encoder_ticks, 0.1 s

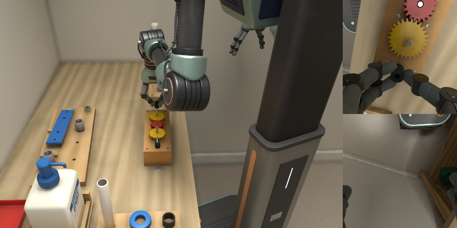R joints -1 -7 115 -7 -114 -93, 395 -212 188, 0 0 -100, 0 100 0, 126, tips 0 -75 146, 12 74 147, -12 74 147. L joints -29 12 125 13 -95 -89, 259 265 116, -1 -3 -100, 10 99 -3, 7, tips 0 12 145, 12 -12 146, -12 -12 146. Torso joints 872. Base. Camera -624 593 751, 74 -33 -59, -40 -92 1
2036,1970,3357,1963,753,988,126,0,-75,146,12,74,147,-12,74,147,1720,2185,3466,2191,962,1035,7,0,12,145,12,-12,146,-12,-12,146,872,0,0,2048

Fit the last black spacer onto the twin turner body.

2035,1970,3357,1963,753,988,126,0,-75,146,12,74,147,-12,74,147,1720,2181,3454,2186,974,1030,0,0,3,141,12,-4,144,-12,-5,144,872,0,0,2048
